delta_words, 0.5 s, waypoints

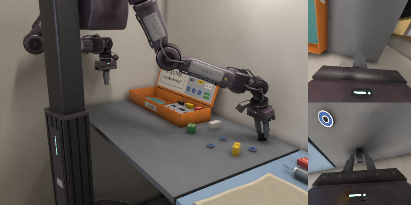R 451 442 1056, 25 96 9, -35 0 94, 33. L -258 326 1478, 0 100 0, -76 0 -65, 0. Base. Camera 1278, 0 29 96, 100 -1 0

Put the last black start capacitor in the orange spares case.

R right 1 tipaway 0 close 8 L right 0 open 3 B500500500
